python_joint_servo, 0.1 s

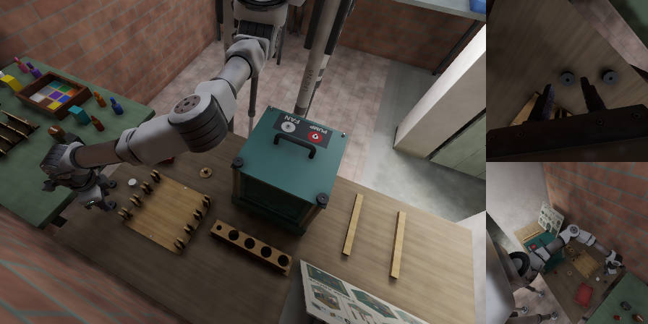R joints -11 95 114 83 81 67 -31, 750 -262 49, 0 0 -100, -61 -79 0, 44. Torso joints 670. Base. Camera 842 236 748, -50 -22 -84, -44 90 3
arm.servo_j([-0.189, 1.664, 1.995, 1.448, 1.413, 1.167, -0.544])
arm.gripper.move(0.044)
torso.move(0.670)
base.move(0.000, 0.000, 0.000)

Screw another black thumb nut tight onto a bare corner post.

arm.servo_j([-0.176, 1.631, 2.016, 1.426, 1.435, 1.143, -0.544])
